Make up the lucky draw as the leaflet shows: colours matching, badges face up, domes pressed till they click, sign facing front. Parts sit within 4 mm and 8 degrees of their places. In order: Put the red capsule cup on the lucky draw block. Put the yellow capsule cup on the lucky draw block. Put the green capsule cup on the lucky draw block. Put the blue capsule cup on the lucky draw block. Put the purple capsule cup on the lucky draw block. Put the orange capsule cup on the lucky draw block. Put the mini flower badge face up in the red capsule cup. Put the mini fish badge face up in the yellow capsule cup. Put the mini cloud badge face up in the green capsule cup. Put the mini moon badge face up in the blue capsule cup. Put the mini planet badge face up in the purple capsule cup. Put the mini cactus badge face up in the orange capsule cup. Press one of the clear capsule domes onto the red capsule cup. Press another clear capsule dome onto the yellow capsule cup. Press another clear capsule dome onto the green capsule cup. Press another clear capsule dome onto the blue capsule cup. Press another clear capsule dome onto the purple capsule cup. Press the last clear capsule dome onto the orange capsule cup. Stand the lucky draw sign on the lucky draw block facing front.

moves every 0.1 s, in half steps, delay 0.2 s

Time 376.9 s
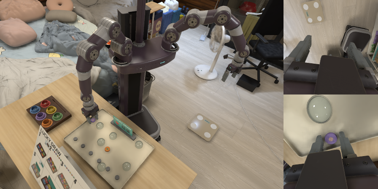C546 R437752428505600495426500433031e443627443 L672707500500600500413500452094e624603516

R498496500500500500490
R496478501500500500490
R487460501500502502500
R460458504502508502500
R430462503505516503500
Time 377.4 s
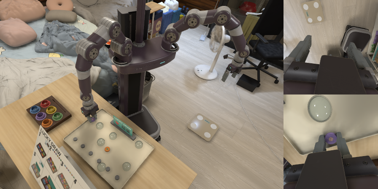C546 R436748428504600495426499433030e443622444 L672707500500600500413500452094e624603516

R411472503507524504500
R403482503507528504500
R405486504507532504500
R409486504505534503500
R413486505502534502500
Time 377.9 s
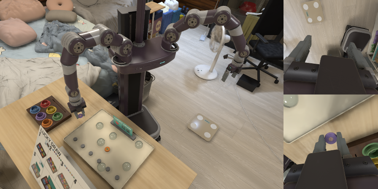C546 R414741427501600499413501451030e427616442 L672707500500600500413500452094e624603516

R415488504500534502500
R416490502500534502500
R416490500500534502500
R416490500500534502500
R416492500500534502500
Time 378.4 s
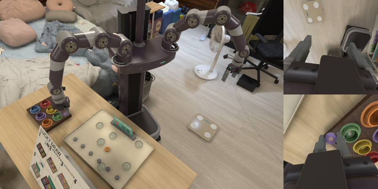C546 R390738427501600500402501482030e418620448 L672707500500600500413500452094e624603516

R412492499498534502500
R408492498496532501500
R406496498493530503500
R410500499491526502500
R431508499491518502500
